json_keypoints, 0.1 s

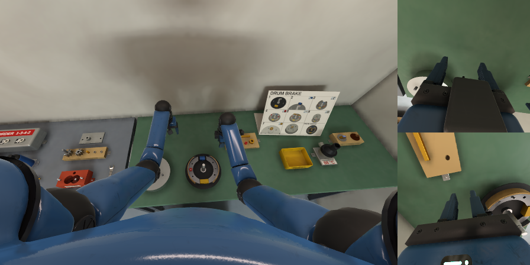R 527 -100 966, 0 0 -100, -99 -13 0, 31. L 580 209 967, 0 0 -100, 21 -98 0, 74. Base. Camera 100 4 1747, 53 3 -85, 6 -100 0
{"right": {"points": [527.5, -100.6, 1085.5, 552.4, -96.8, 965.5, 502.1, -103.6, 965.5]}, "left": {"points": [580.7, 209.3, 1087.2, 589.9, 162.9, 967.3, 570.5, 254.8, 967.1]}, "base": [0.0, 0.0, 0.000]}

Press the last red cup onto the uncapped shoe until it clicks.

{"right": {"points": [541.0, -147.4, 1077.2, 566.6, -144.0, 957.3, 516.3, -150.7, 957.1]}, "left": {"points": [580.6, 209.2, 1087.2, 589.8, 162.8, 967.3, 570.4, 254.8, 967.1]}}
